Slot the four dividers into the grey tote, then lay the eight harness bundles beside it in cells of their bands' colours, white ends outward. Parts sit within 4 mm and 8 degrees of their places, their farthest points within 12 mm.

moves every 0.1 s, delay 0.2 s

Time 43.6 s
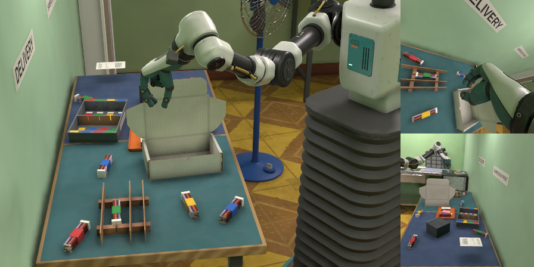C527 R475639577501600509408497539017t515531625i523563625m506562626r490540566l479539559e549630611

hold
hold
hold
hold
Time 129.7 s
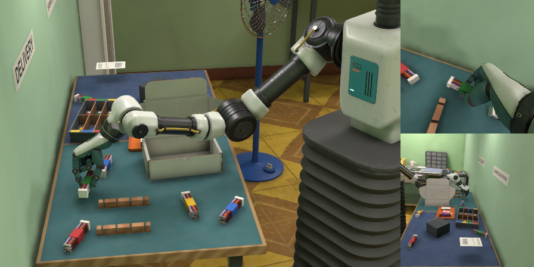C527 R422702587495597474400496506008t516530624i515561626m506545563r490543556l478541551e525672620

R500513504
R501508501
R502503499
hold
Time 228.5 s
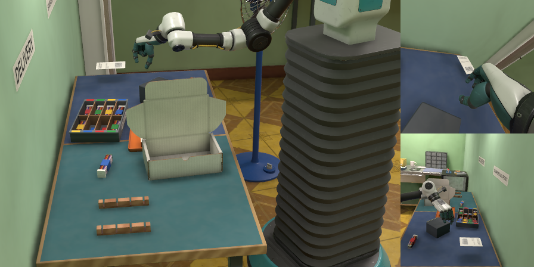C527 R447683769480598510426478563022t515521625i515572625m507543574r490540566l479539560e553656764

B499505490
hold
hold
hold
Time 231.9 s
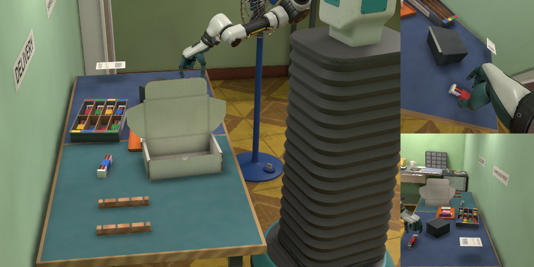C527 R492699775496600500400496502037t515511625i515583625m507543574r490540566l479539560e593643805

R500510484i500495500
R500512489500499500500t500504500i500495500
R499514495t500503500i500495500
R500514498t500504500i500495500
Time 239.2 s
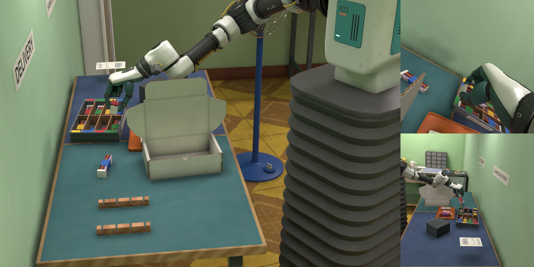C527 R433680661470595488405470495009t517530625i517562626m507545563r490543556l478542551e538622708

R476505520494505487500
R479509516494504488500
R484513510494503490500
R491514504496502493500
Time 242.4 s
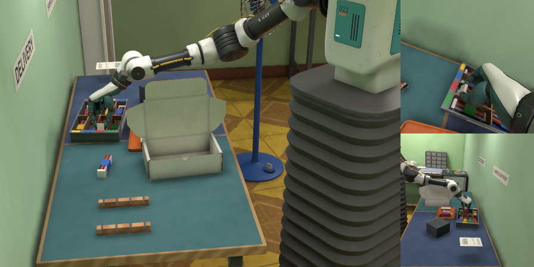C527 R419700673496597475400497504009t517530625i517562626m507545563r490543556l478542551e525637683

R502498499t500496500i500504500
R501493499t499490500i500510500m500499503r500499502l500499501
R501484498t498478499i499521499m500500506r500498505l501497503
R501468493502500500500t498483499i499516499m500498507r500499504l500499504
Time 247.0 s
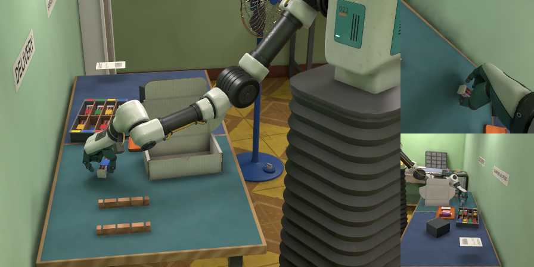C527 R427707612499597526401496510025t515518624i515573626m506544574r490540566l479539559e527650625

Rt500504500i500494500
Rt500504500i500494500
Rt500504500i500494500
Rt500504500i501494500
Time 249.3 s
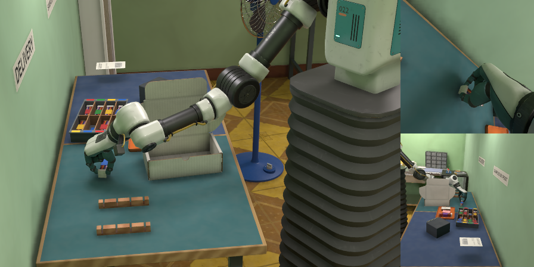C527 R428708612499597525401496510010t515528624i516560625m506544563r490542556l478541551e527650625

R501460501499500500500
R501449502
R501444502498500499500
R501442501498500499500
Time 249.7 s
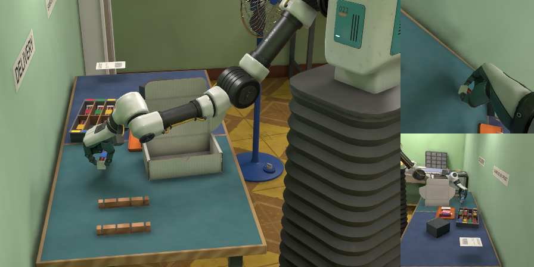C527 R427699612499597525401496510010t515528624i516560625m506544563r490542556l478541551e527650627

R501442501497499499500
R502441502
R503440502498499499500
R503441502498500499500
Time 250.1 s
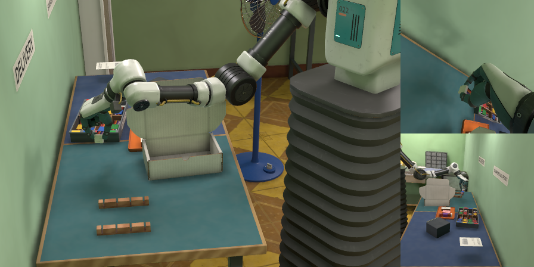C527 R427677612499598522400497510010t515528624i516560625m506544563r490542556l478541551e525649629

R503440502497499499500
R504441502497499499500
R504442502497499499500
R503442502
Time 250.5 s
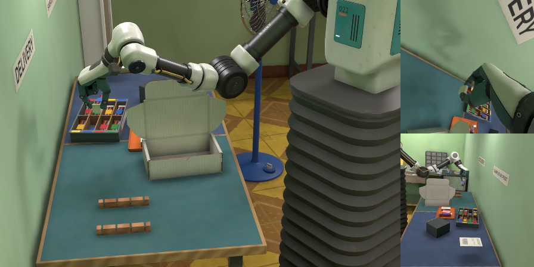C527 R428654613500598518400498508010t515528624i516560625m506544563r490542556l478541551e518643629

R503445502498500499500
R503456502498500500500
R502468501
R502483500
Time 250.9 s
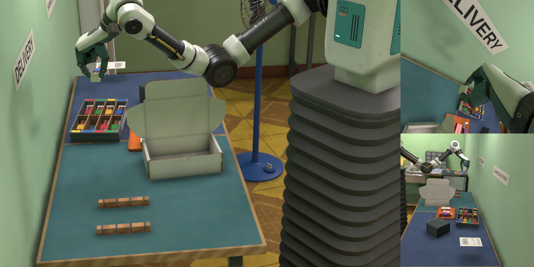C527 R429632614501599515400500508010t515528624i516560625m506544563r490542556l478541551e511633627

R502493500
hold
hold
B500498500
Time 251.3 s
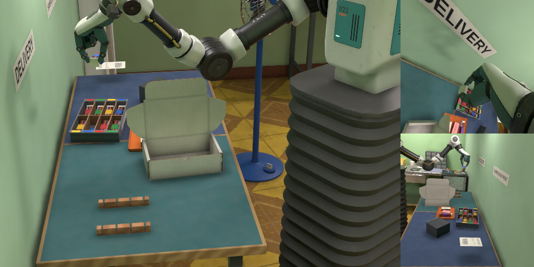C527 R429624614501599514400500508010t515528624i516560625m506544563r490542556l478541551e508629626

B498494500
B496488500
B494480499
B493474499
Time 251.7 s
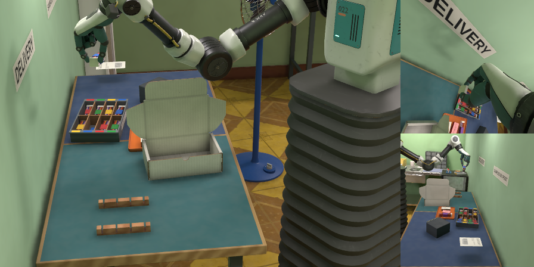C527 R429624615501599514400500508010t515528624i516560625m506544563r490542556l478541551e508629627

B491469499
B490464499
B489460499
B488457499
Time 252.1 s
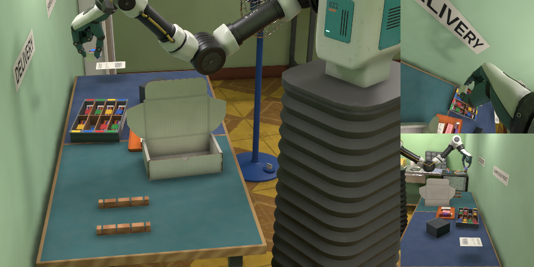C527 R424624628501599514400500508010t515528624i516560625m506544563r490542556l478541551e504629637

B487455498
B487455498
B488456499
B488456499
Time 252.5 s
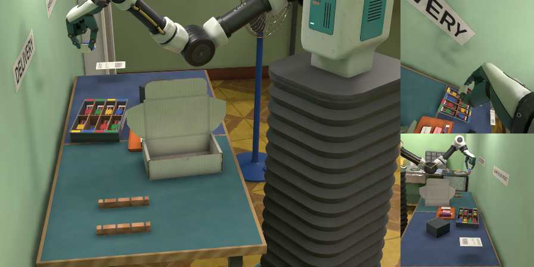C527 R417624646501599514400500508010t515528624i516560625m506544563r490542556l478541551e497629655

B488459499
B489463499
B491468499
B492472499
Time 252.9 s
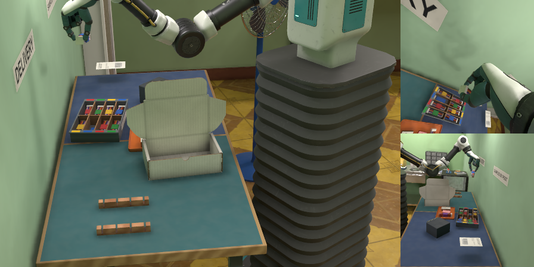C527 R410624665501599514400500509010t515528624i516560625m506544563r490542556l478541551e491629673

B494478499
B496484499
B498492499
hold
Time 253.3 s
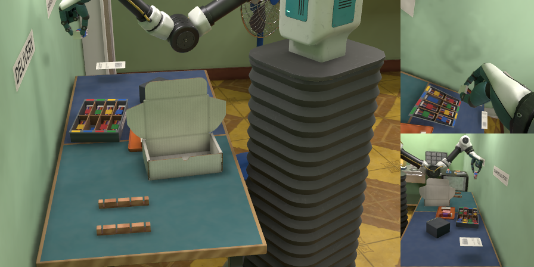C527 R406624676501599514400500509010t515528624i516560625m506544563r490542556l478541551e486629685

hold
hold
hold
hold
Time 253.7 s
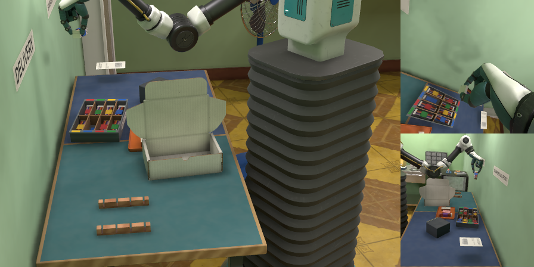C527 R406624676501599514400500509010t515528624i516560625m506544563r490542556l478541551e485629687

Rt503522493i503480493m500501500r500502500
hold
hold
hold
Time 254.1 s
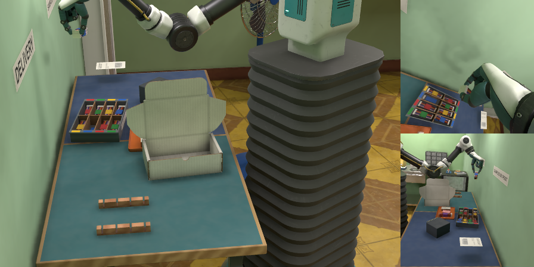C527 R406624677501599514400500509010t515528624i515560625m506544563r490542556l478541551e485629687

hold
hold
R502508499
R502519498499500500500
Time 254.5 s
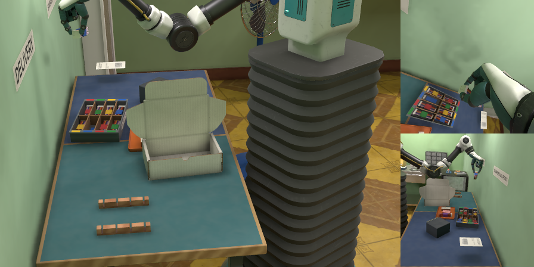C527 R406624677501599514400500509010t516528624i515561626m506545563r490543556l478541551e485629687

R503536497498499501500
R504547496497499501500
R505555495496499501500
R505557494496499501500
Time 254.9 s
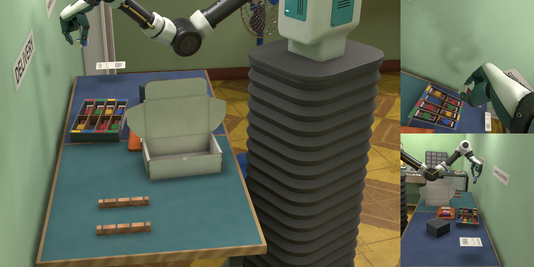C527 R406634676500599512400499508010t516528624i515561626m506545563r490543556l478541551e488634689

R505557494496499501500
R505557495496499501500
R505558495496499501500t501520493i504478491
R505556496496499501500
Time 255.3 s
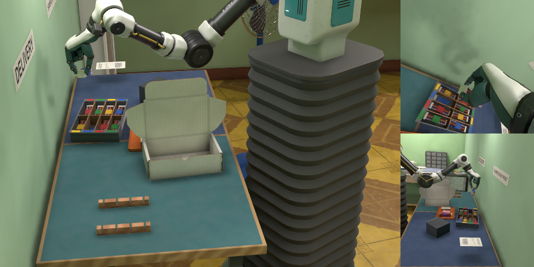C527 R407658674499600507400499507010t516528624i515561626m506545563r490543556l478541551e497645695

R505554496497499501500
R505547497497500501500
R504533498498500501500
R502520499
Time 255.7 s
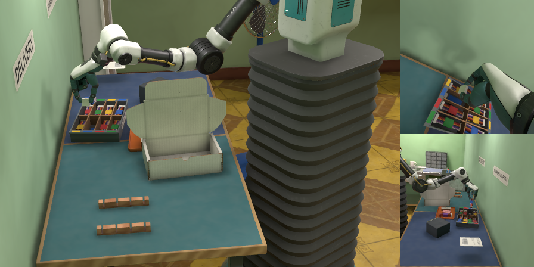C527 R409681672498600502400498506010t516528624i515560626m506545563r490543556l478541551e505653699

R501507499
hold
R502498500
hold
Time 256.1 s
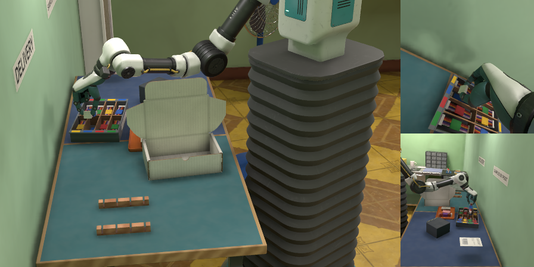C527 R409689671498600501400498506010t516528624i515560626m506545563r490543556l478541551e508655699

hold
hold
hold
R500497500
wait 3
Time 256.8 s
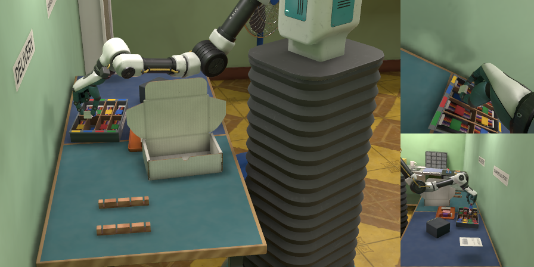C527 R409689672498600501400498506010t516528624i515560626m506545563r490543556l478541551e508655700

R502505500500499501500
R502511500500498501500
R503517500
R502518500500499501500
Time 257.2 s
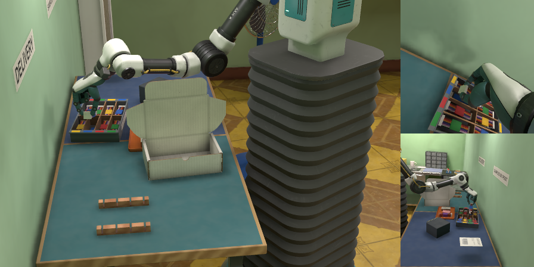C527 R409690672497600501400497505010t516528624i515560626m506545563r490543556l478541551e508655700

R502517500
R501514501
R501509501
R501506502
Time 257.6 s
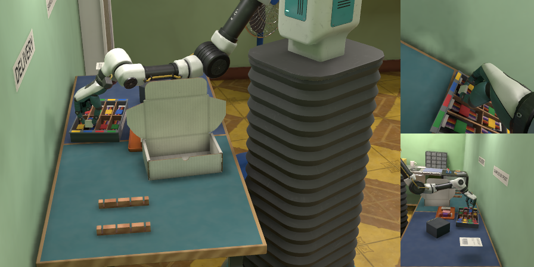C527 R409698672496600501400496504010t516528624i515560626m506545563r490543556l478541551e510656700

hold
R501500502
hold
hold
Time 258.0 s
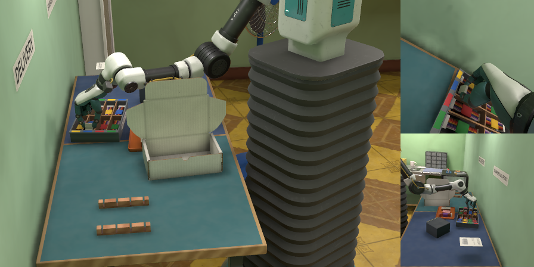C527 R409700672496600501400496504010t516528624i515560626m506545563r490543556l478541551e511657700

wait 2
Rt500516495i503484494
R502499500t500505499i501494499
Rt500499500i500501500
R502498500t500497500i499503500
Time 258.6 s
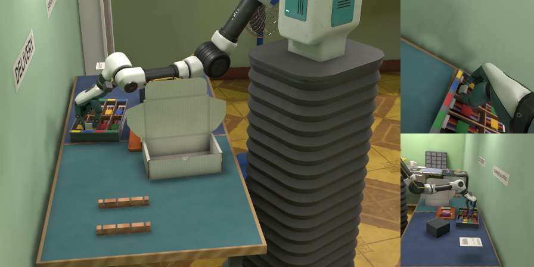C527 R409700673496600500400496504010t516528624i516561626m506545563r490543556l478541551e511657700

R501493501t500495500i499504499
R500486501t499485500i499517499m500498503r500498503l500499502
R497473504496499503500t500488500i500515499m500499503r500499503l500498505
R495464507492497506500t499494500i500510500m500499508r500498506l500499504
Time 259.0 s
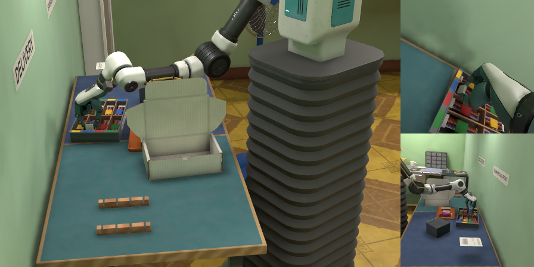C527 R409699673497600501400497504016t516524624i515565625m506545563r490543556l478541551e511657700

R492457513488496509500t500501500m500500508r500499503
R490455514486495510500r500500502l501500502
R492461512487495509500m500500504r500500502
R496472507490496506500
